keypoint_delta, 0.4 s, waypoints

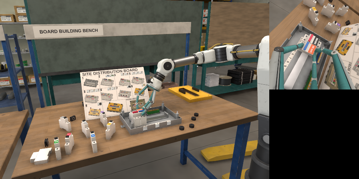R 15 426 943, -53 82 -20, -35 1 94, 28, tips 0 -49 200, 5 4 199, -4 3 201. Base. Camera 497, -1 30 95, 100 3 0

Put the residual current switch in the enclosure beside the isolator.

R501498498511499467488501530t500467497i513508497m495500496
